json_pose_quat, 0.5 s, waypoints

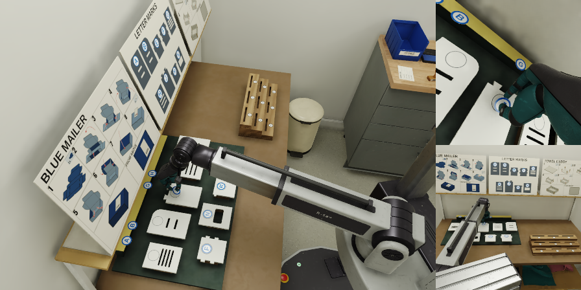R 678 -369 74, -24 11 -96, 87 -41 -27, 0, tips 16 34 121, 16 61 122, 6 36 85, -9 31 77, -18 32 69. Base. Camera 676 371 1139, -14 -65 -75, -98 19 3
{"arm": {"position": [0.678, -0.369, 0.074], "rotation": [0.114, -0.837, -0.531, 0.074], "gripper": 0.000, "thumb": [0.016, 0.034, 0.121], "index": [0.016, 0.061, 0.122], "middle": [0.006, 0.036, 0.085], "ring": [-0.009, 0.031, 0.077], "little": [-0.018, 0.032, 0.069]}, "base": [0.000, 0.000, 0.000]}

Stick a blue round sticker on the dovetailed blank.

{"arm": {"position": [0.680, -0.369, 0.070], "rotation": [0.125, -0.840, -0.522, 0.079], "thumb": [0.016, 0.046, 0.119], "index": [0.017, 0.049, 0.119], "middle": [0.007, 0.033, 0.078], "ring": [-0.008, 0.029, 0.070], "little": [-0.016, 0.030, 0.061]}}
